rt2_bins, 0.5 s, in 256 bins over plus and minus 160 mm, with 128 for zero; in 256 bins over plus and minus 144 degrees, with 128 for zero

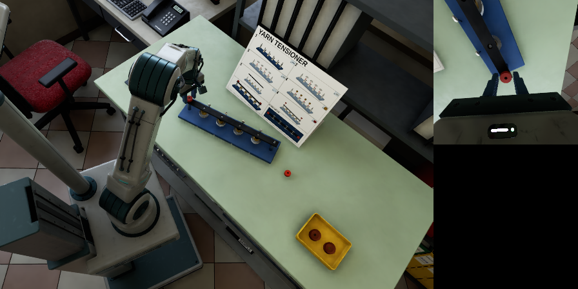R 398 340 97, 0 0 -100, -96 -27 0, 33. Base. Camera 145 -299 1040, 25 38 -89, 90 -42 7

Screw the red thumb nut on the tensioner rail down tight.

0 128 128 128 128 128 181 179 128 128 128
